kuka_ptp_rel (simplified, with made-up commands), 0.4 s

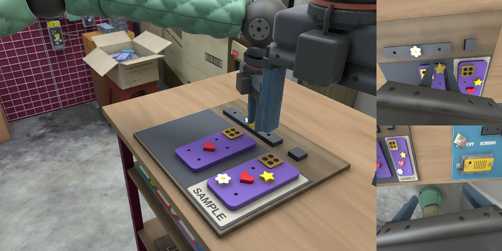R joints -17 134 26 119 128 -73 40, 614 -335 244, 0 0 -100, 0 -100 0, 110. L joints 102 16 -100 84 102 -84 39, 837 -89 70, 1 0 -100, -45 -89 0, 26. Torso joints 540. Camera 352 -451 426, 54 66 -52, 76 -65 -3

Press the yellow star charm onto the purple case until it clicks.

R: PTP_REL {A1 -0.06, A2 -0.06, A3 -0.03, A4 -0.12, A5 0.00, A6 -0.04, A7 -0.13}
L: PTP_REL {A1 1.01, A2 3.57, A3 -0.85, A4 9.93, A5 0.02, A6 1.74, A7 6.47}
L: GRIP(0.0)
